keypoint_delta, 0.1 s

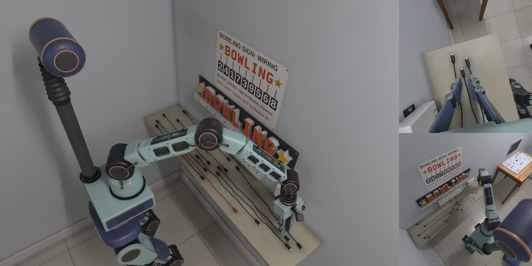R 366 1148 631, 10 98 -15, -82 0 -57, 22. Base. Camera 1205, 0 68 73, 100 -1 0

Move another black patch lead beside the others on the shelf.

R466479526500500500500500500
